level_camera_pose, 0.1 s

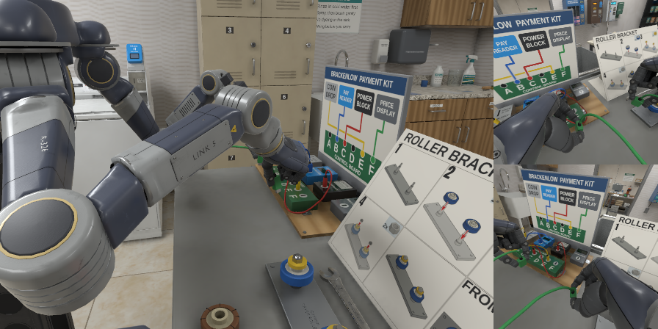R 65 262 627, -16 87 47, 94 0 33, 5, tips 7 32 124, 16 59 125, 6 45 63, -10 43 56, -22 42 51. L 38 265 794, 5 86 -50, -100 0 -9, 6, tips 14 -32 124, 15 -61 126, 7 -45 63, -10 -43 56, -22 -42 51. Base. Camera 426, 0 35 94, 100 0 0
R516566407484587547594500533005t500500500i500500500m500500500r500500500l500500500 L510566448505586450400500491006t500500500i500500500m500500500r500500500l500500500 B500500500

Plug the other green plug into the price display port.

R517566405484587547594500533000t504512497i501489497 L510566447504587450400500491000t503488496i502513496l501501501
